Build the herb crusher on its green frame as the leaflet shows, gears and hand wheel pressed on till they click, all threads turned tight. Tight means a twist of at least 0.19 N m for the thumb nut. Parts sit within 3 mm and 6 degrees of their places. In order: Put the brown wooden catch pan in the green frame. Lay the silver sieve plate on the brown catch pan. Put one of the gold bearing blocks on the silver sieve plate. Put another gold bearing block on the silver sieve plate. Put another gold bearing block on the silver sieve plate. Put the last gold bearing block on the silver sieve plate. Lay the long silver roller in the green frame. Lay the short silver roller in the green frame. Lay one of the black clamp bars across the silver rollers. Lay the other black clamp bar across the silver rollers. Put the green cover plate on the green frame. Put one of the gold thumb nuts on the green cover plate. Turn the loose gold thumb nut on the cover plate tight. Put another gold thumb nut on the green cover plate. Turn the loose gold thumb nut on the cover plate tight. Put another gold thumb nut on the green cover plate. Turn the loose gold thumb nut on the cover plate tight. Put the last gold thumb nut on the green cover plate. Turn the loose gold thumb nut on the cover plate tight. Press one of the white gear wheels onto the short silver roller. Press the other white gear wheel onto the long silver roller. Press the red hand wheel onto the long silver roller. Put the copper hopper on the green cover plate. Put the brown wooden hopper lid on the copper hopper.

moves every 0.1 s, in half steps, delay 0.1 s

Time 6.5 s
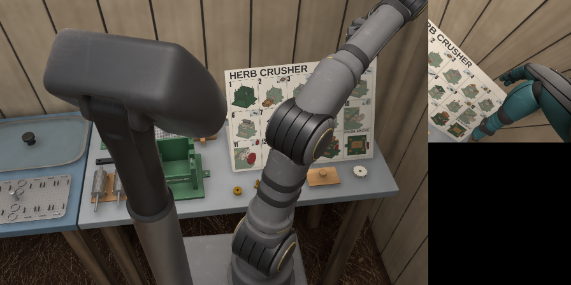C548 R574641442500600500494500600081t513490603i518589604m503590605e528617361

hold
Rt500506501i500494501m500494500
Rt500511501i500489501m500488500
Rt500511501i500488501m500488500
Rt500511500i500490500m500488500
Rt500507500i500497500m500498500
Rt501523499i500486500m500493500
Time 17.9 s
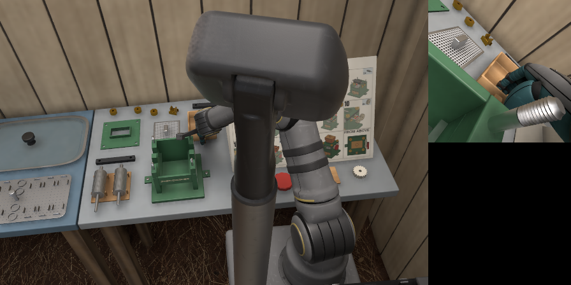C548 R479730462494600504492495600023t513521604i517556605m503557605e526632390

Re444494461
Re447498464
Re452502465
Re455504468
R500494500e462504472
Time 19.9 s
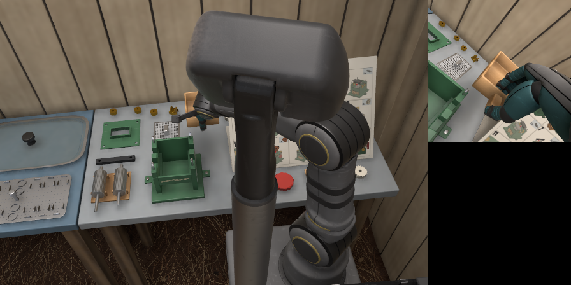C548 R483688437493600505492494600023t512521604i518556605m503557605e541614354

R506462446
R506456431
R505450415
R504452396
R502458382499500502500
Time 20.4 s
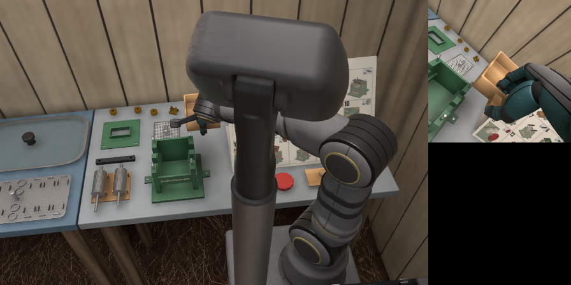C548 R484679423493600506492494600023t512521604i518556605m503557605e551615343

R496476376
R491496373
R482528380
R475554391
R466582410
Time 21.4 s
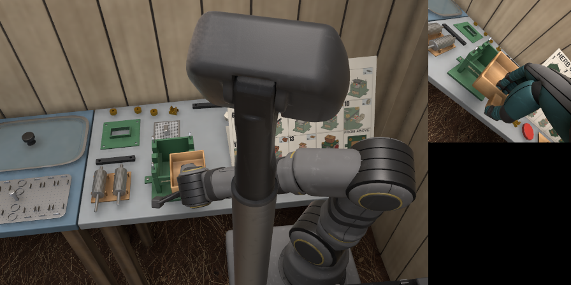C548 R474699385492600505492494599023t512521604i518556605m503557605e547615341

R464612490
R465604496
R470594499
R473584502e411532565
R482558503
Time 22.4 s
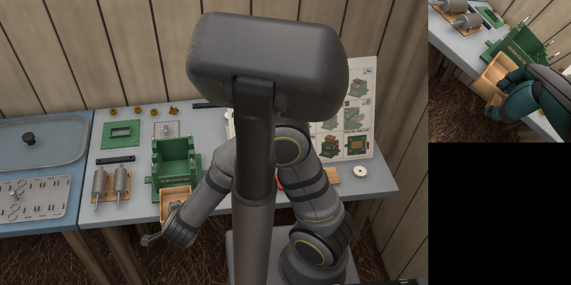C548 R464727383491599505492495600023t512521604i518556605m503557605e521620362

hold
R507502504502492501500
R514504506502486501500
R519506507502482499500
R519506507502482499500
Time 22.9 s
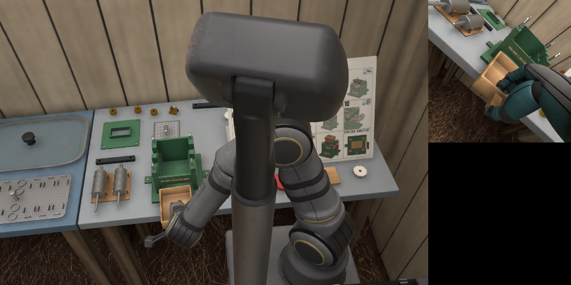C548 R466727383490599505486493599023t512521604i518556605m503557605e523619361

R513506509
R507504515
R503502518
R503500518
R507500515
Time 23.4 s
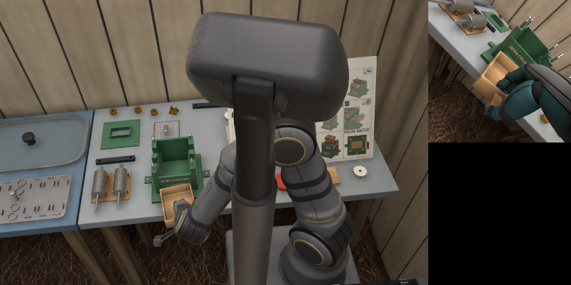C548 R467728386490599505481493598023t512521604i518556605m503557605e524619361

R514498510
R513498509t503516496
R511498507
R503500510500502500500
R498500513500506500500
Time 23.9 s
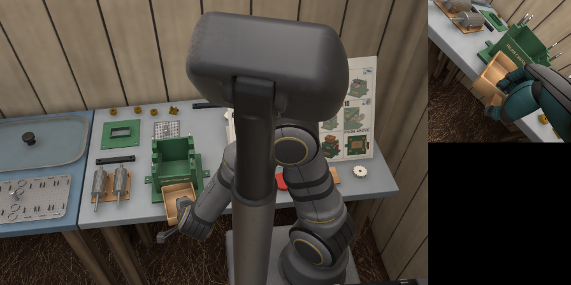C548 R469728387490599505480493598023t512521604i518556605m503557605e525618361

R491500517500510500500
R487498519500512500500
R490498514
hold
hold
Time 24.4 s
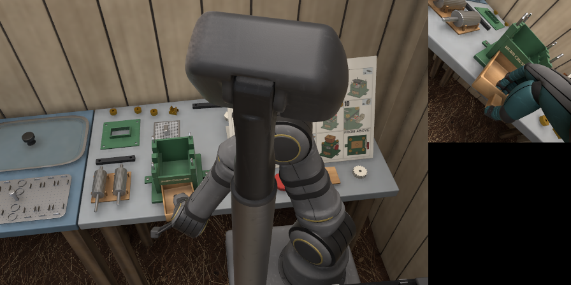C548 R467729390491599506486493599023t512521605i518556605m503557605e522620363

hold
R493498511500508500500
R486498521500514500500
R481498535500516500500
R482500543500512500500
R488500550500508500500
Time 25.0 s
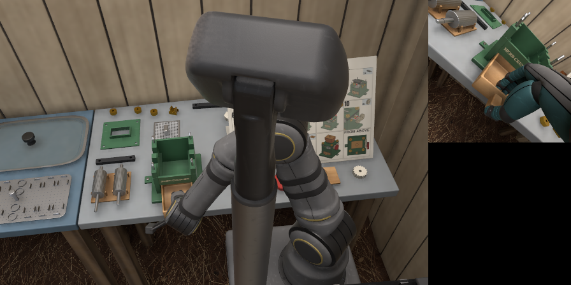C548 R464729395492599506494493600023t513520605i518556605m503557605e520621366

R492500550
R498500540
R500498527
R500498515
hold
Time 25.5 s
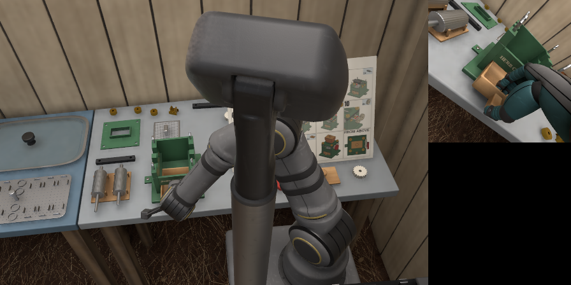C548 R463729402492599506495493600023t513520605i518556605m503557605e519622369

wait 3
R502500501t501509498i500494498m500497499
Rt500499500i500499500m500499500
R502496501i500501500m500501500
R502486499t500499500i500502500m500502500
R502462499t500499500i500502500m500503500
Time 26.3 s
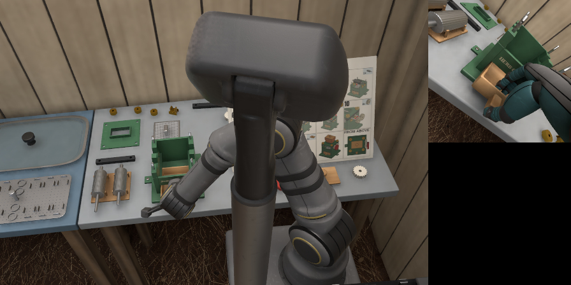C548 R462728402492599506495493600027t513518605i518557606m503558605e519622369

R502444493504500499500t500498500i500503500m500503500
R507452460517500495500t500493500i500508500m500507500
R509478426533498492500t500495500
R509506401543496491500
R508524401545496490500
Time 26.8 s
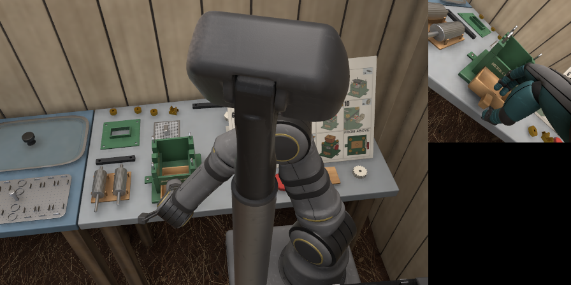C548 R464722391496597523493476597040t512513605i518566606m503565605e520621363

R506546429534498494500
R503560463
R502554501
R501534529
R499514552
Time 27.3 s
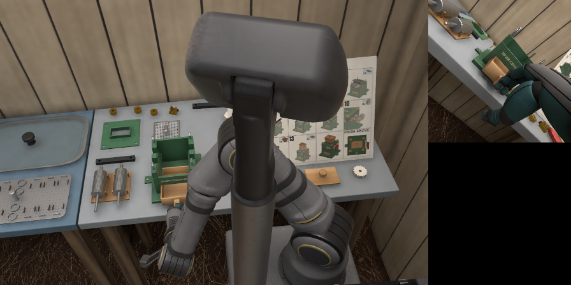C548 R464731386498594535492465594040t512513605i518566605m503566605e506629364

R497504566
R496500568
R496500562
R497498551
R500498540
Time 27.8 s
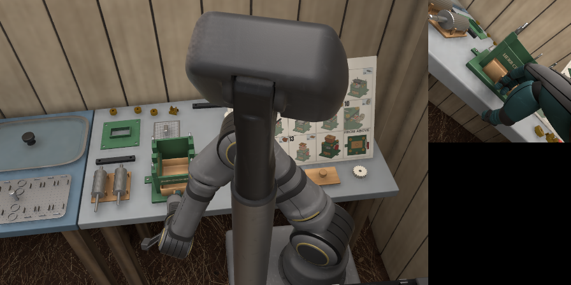C548 R463732398498594534492466594040t512513605i518566605m503566605e507629368

R501498525
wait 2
Rm500502501
hold
Rm500503501
R501488496t500501500i500499500
R504464484
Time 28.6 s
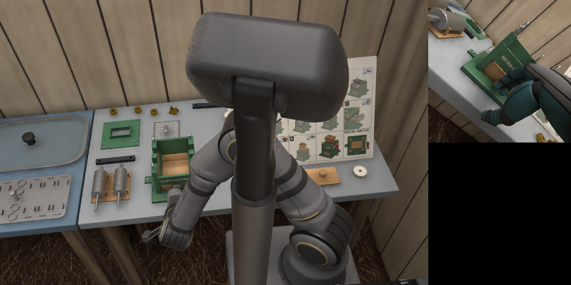C548 R463732401498594534492465594040t512513605i518566605m503564605e508629369

R504430478
R503398482m500499500
R504388493
R502394499
R502422501
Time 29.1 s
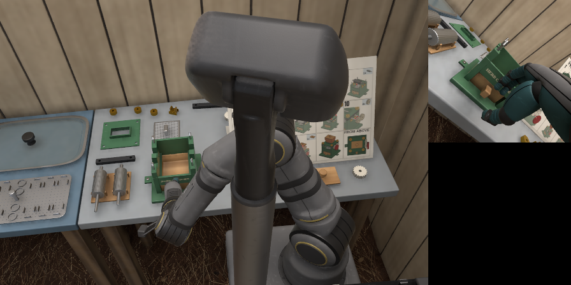C548 R463715398497594534492466594039t513514605i518565606m503565606e521620361

R502454499
R502480501500500500500
hold
hold
hold
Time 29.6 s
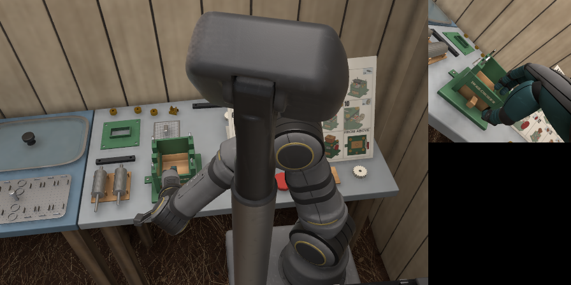C548 R463708398497594534492466594039t513514605i518565606m503565606e526618358

hold
hold
R501500502
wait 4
R502500501 B501505500
B502514500
B503526500
B505537500
B506546500
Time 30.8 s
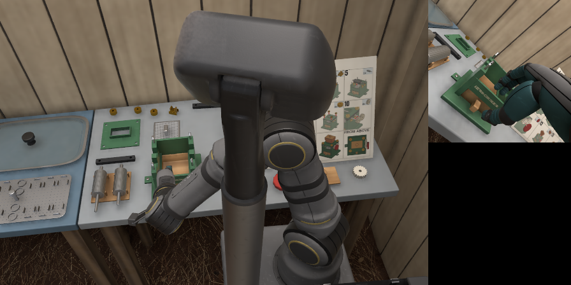C548 R456708399497594534492466594039t513514605i518565606m503565606e516618359

B508554501
B508560501
B509566500
B509570500
B510572500
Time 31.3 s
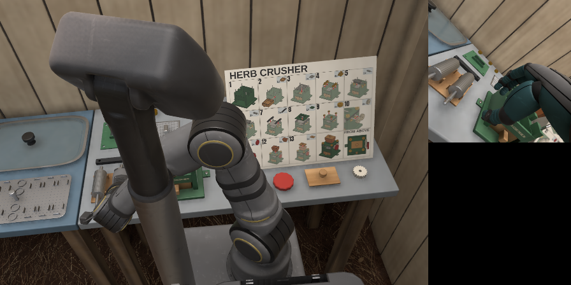C548 R426708401497594534492466594039t513514605i518565606m503565606e485618361

B510571501
B510569501
B509566500
B508561500
B507554500
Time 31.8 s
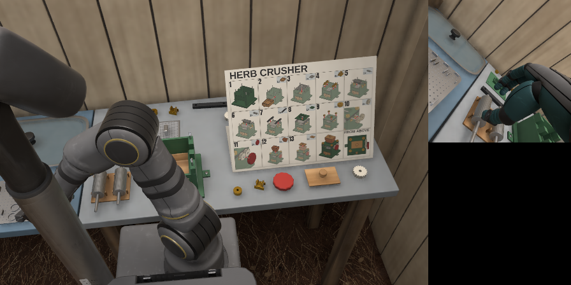C548 R391708403497594534492466594039t513514605i518565606m503565606e450618364

B506545500
B505536500
B504526500
B502515500
hold
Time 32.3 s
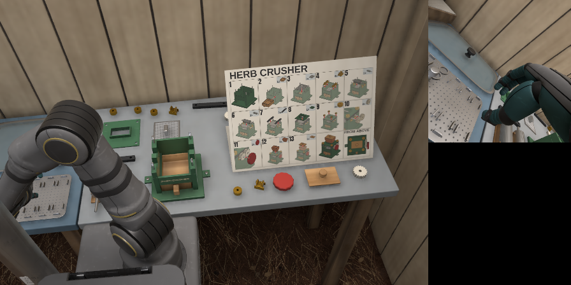C548 R371708405497594534492466594039t513514605i518565606m503565606e433618365

hold
hold
hold
R530494529498518501500
R564490558496536499500
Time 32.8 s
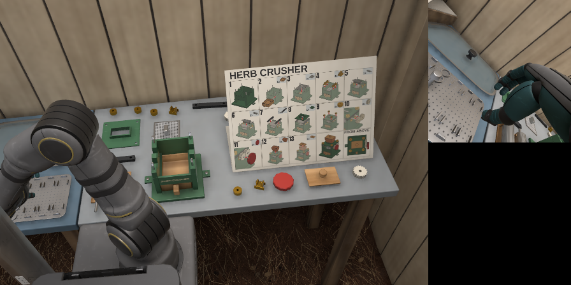C548 R371708405497594534492466594039t513514605i518565606m503565606e433618365

R601492591492556500500
R618498608490568501500
R630504618490574503500
R633508621490578503500
R635510620491578505500
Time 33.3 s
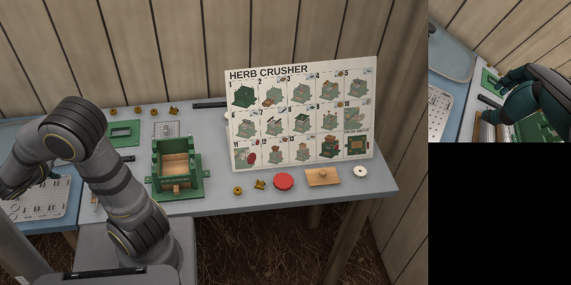C548 R392707423509596527531471591039t513514605i518565606m503565606e437617368

R635512620491578505500
R635514622493576506500
R637516622493576506500
R636518620495576506500
R636520620496576507500
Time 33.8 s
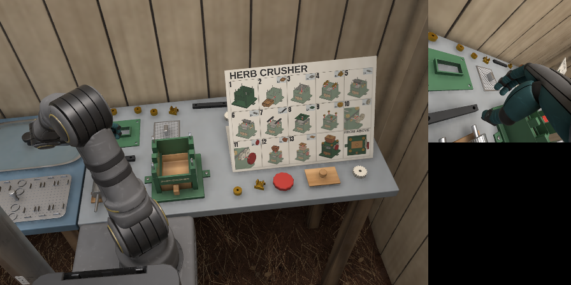C548 R419710447517598514575479562039t513514605i518565606m503565606e436621381

R636522620496576507500
R633524616498574509500
R620526606498566509500
R599526587500554506500
R565520556501534504500
